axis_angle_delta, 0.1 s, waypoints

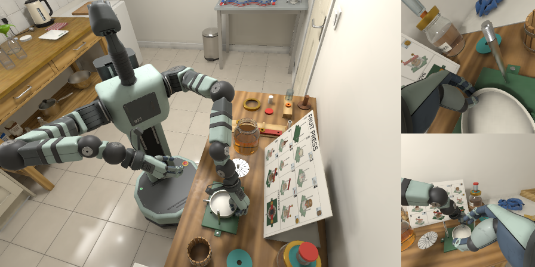R 466 -17 260, -10 77 -64, 99 13 1, 43, tips 13 11 104, 20 65 106, 5 67 105, -9 34 56. L 634 109 33, -9 -19 -98, -95 -29 14, 8, tips 13 -29 104, 19 -49 105, 6 -49 105, -8 -32 50. Base. Camera 920 -127 894, -61 29 -74, 53 84 -10

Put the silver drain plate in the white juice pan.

right position: -0.1 0.0 0.0; gripper: 3.7; thumb: 0.0 0.4 0.0; index: 0.0 -0.2 0.0; middle: 0.0 -0.4 0.0; ring: 0.0 0.0 0.0
left position: 0.0 0.0 1.5; rotation: 0.72 -0.05 0.70 0.6; gripper: 2.9; thumb: 0.0 1.2 0.0; index: 0.1 -1.2 0.0; middle: 0.0 -1.2 0.0; ring: 0.0 -0.1 0.2
base: 0.0 0.0 0.0
